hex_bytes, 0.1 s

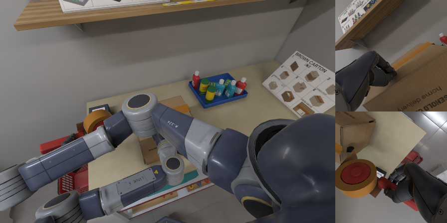R -326 482 275, -19 16 97, 6 99 -15, 16, tips 18 32 124, 21 65 126, 5 61 123, -12 57 122, -27 59 109. L -22 556 384, -16 76 63, 19 65 -74, 0, tips 12 -49 121, 21 -50 126, 3 -54 127, -12 -47 122, -28 -49 109. Base. Head -29 50. Camera 830, 0 77 64, 100 0 0

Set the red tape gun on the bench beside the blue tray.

82B7A086481489488FFFF800800800800800800800800800800800800800800800800800800800800800FFF800800800800800800800800800800800800800800800800800800800800
